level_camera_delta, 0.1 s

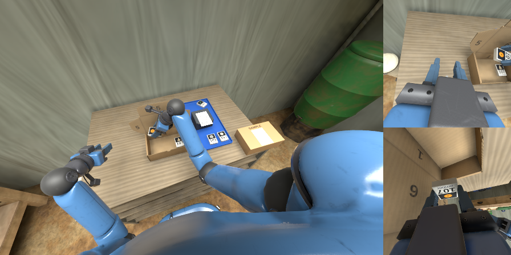R -193 545 404, -58 81 8, -2 7 -100, 49. L -395 509 285, -10 58 81, 99 0 12, 36. Base. Head -17 52. Camera 1496, 0 79 62, 100 0 0

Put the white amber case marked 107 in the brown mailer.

R496537496492494490496 L500500500 B500500500
